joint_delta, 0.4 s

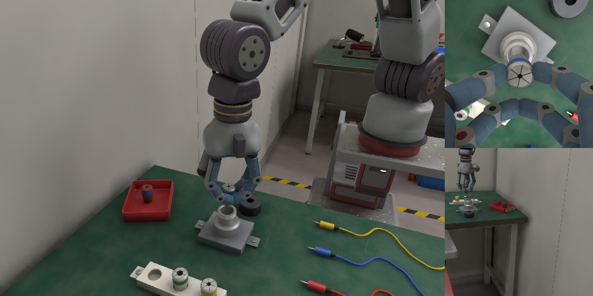R joints 32 32 100 0 48 -158, 782 -301 880, 0 0 -100, -58 81 0, 18, tips 18 -16 146, 18 18 146, -18 4 141, -18 -5 141. Torso joints 336. Base. Camera 1200 -150 1213, -82 -33 -48, -38 93 1

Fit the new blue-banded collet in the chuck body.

R501521507500473499485t500533481i500453469m500468477r500532477 B500500500
